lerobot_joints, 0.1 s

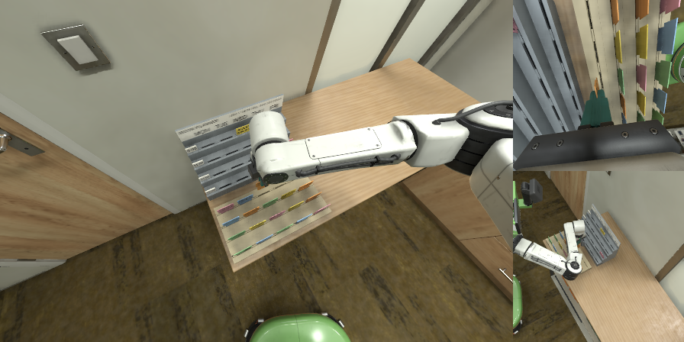R joints 35 76 -111 122 66 -80 -20, 734 149 97, 0 0 -100, -93 -37 0, 1. Torso joints 521. Base. Head -4 62. Camera 507 190 596, 47 -4 -88, -8 -100 0
{"j1.pos": 35.1, "j2.pos": 75.7, "j3.pos": -110.9, "j4.pos": 121.8, "j5.pos": 66.5, "j6.pos": -80.4, "j7.pos": -20.5, "grip.pos": 1, "t1.pos": 520.6, "forward.pos": 0.0, "left.pos": 0.0, "turn_left.pos": 0.0, "pan.pos": -4.3, "tilt.pos": 61.9}

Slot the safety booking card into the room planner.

{"j1.pos": 33.3, "j2.pos": 78.8, "j3.pos": -106.0, "j4.pos": 119.7, "j5.pos": 72.2, "j6.pos": -82.0, "j7.pos": -22.7, "grip.pos": 0, "t1.pos": 520.6, "forward.pos": 0.3, "left.pos": -0.1, "turn_left.pos": 0.0, "pan.pos": -4.4, "tilt.pos": 61.9}
